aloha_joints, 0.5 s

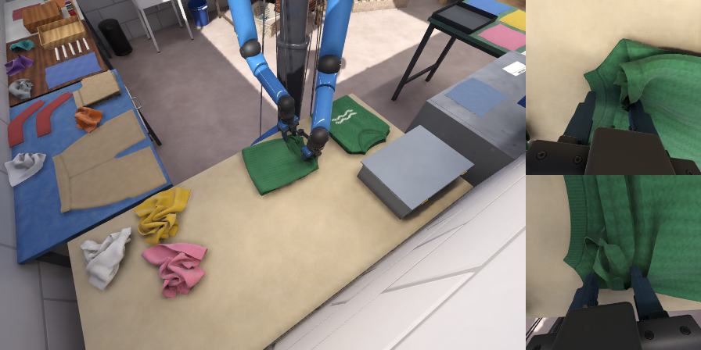R joints -48 10 68 6 -75 -3, 334 105 828, -4 10 -99, 76 -64 -10, 46. L joints 6 12 63 6 -90 42, 433 227 828, -24 -14 -96, 74 -67 -9, 46. Torso joints 844. Base. Camera 1145 269 1792, -48 -20 -85, -30 95 -6
[0.103, 0.210, 1.099, 0.110, -1.567, 0.734, 0.49, -0.846, 0.166, 1.180, 0.106, -1.301, -0.053, 0.49, 0.844, 0.000, 0.000, 0.000]

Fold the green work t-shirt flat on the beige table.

[0.103, 0.210, 1.098, 0.109, -1.567, 0.734, 0.41, -0.846, 0.168, 1.175, 0.105, -1.295, -0.053, 0.39, 0.844, 0.000, 0.000, 0.000]
